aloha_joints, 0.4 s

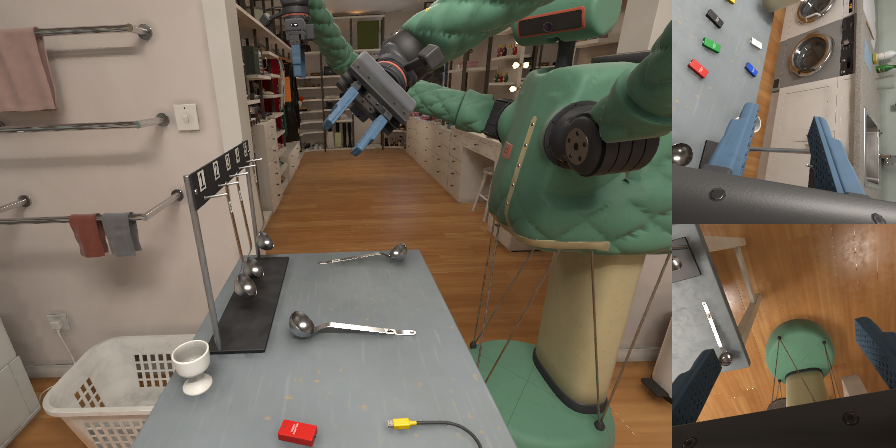R joints 107 27 -71 90 -73 115 -110, 739 -44 445, 0 0 -100, 0 -100 0, 110. L joints -6 132 11 132 64 -83 -12, 628 508 345, 51 71 -49, 71 -2 70, 42. Torso joints 546. Camera 636 1017 405, 2 -94 -35, -100 -1 -4
[-0.099, 2.307, 0.197, 2.308, 1.117, -1.441, -0.209, 0.38, 1.871, 0.466, -1.245, 1.578, -1.277, 2.013, -1.919, 1.00, 0.546]

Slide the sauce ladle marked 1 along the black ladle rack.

[-0.205, 2.311, 0.234, 2.372, 0.850, -1.443, -0.269, 0.29, 1.871, 0.466, -1.246, 1.580, -1.277, 2.012, -1.917, 1.00, 0.547]
